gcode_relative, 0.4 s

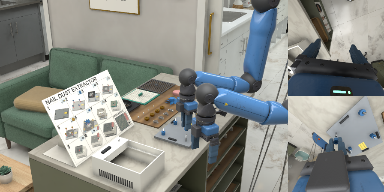R 418 -254 96, 0 0 -100, 0 -100 0, 16. L 532 31 153, 0 0 -100, 0 100 0, 94. Base. Camera 1209 930 864, -41 -82 -40, -89 45 -2

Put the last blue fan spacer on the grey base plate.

T1 G91 G1 X0.1 Y-0.1 Z-28.4 A0.0 B0.0 C0.0 S8.4
